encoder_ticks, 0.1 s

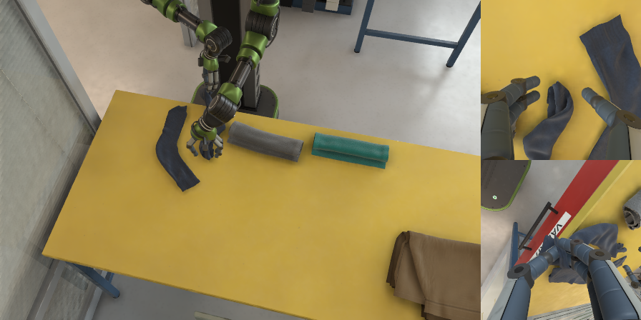R joints -62 -10 98 -7 -112 24, 278 15 859, 44 3 -90, 65 68 34, 0, tips 0 -7 146, 12 5 147, -12 5 148. L joints -10 8 77 37 -62 101, 564 82 859, 18 3 -98, 27 -96 2, 59, tips 0 39 145, 12 -38 147, -12 -38 146. Torso joints 768. Base. Camera 1323 444 2328, -45 -14 -88, -24 97 -3
1338,1932,3164,1966,779,2318,0,0,-7,146,12,5,147,-12,5,148,1930,2144,2920,2469,1348,3198,59,0,39,145,12,-38,147,-12,-38,146,768,0,0,2048

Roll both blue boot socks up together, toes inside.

1341,1922,3175,1942,771,2290,0,0,12,137,12,-10,140,-12,-12,140,1906,2127,2930,2441,1385,3242,60,0,39,145,12,-38,147,-12,-38,146,769,0,0,2048
